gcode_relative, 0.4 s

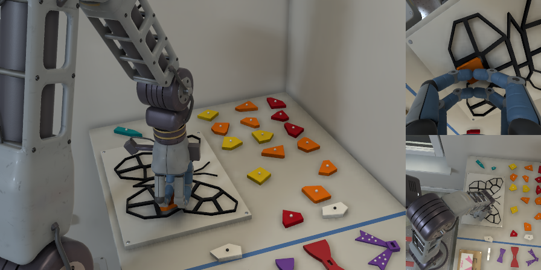R 570 264 829, 0 0 -100, 45 89 0, 0, tips 18 -8 130, 18 7 131, -18 6 130, -18 -6 130. Base. Camera 411 -519 1468, 23 82 -52, 95 -30 -5

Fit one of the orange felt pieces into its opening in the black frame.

G91 G1 X0.2 Y0.2 Z-10.2 A0.0 B0.0 C-0.1 S0.0
